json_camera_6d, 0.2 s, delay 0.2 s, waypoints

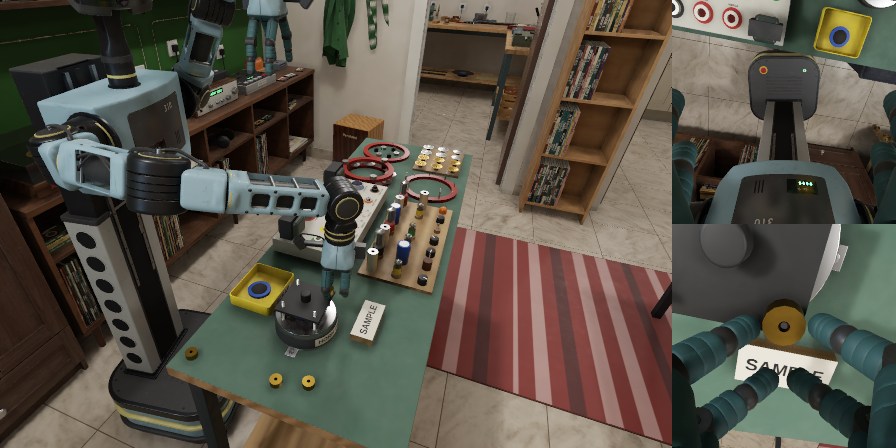R 2 137 830, -3 83 56, 13 -55 82, 27, tips 18 -21 130, 19 22 131, -19 9 127, -19 -11 128. L -134 -337 800, -3 83 56, -19 54 -82, 112, tips 19 66 131, 19 -66 131, -19 -66 131, -19 66 131. Base. Camera 680, 3 -83 -56
{"right": {"position": [0.002, 0.137, 0.830], "rotation": [-0.991, -0.100, 0.090, 0.131, -0.552, 0.824], "gripper": 0.027, "thumb": [0.018, -0.021, 0.130], "index": [0.019, 0.022, 0.131], "middle": [-0.019, 0.009, 0.127], "ring": [-0.019, -0.011, 0.128]}, "left": {"position": [-0.134, -0.337, 0.800], "rotation": [0.981, 0.130, -0.144, -0.192, 0.545, -0.816], "gripper": 0.112, "thumb": [0.019, 0.066, 0.131], "index": [0.019, -0.066, 0.131], "middle": [-0.019, -0.066, 0.131], "ring": [-0.019, 0.066, 0.131]}, "base": [0.000, 0.000, 0.000]}

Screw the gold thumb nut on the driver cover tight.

{"right": {"position": [-0.007, 0.127, 0.845], "rotation": [-0.537, 0.453, -0.711, -0.843, -0.322, 0.431], "gripper": 0.029, "thumb": [0.018, -0.022, 0.131], "index": [0.019, 0.022, 0.130], "middle": [-0.019, 0.022, 0.131], "ring": [-0.019, -0.021, 0.130]}, "left": {"position": [-0.134, -0.337, 0.800], "rotation": [0.981, 0.129, -0.144, -0.192, 0.544, -0.817], "gripper": 0.112, "thumb": [0.019, 0.066, 0.131], "index": [0.019, -0.066, 0.131], "middle": [-0.019, -0.066, 0.131], "ring": [-0.019, 0.066, 0.131]}, "base": [0.000, 0.000, 0.000]}
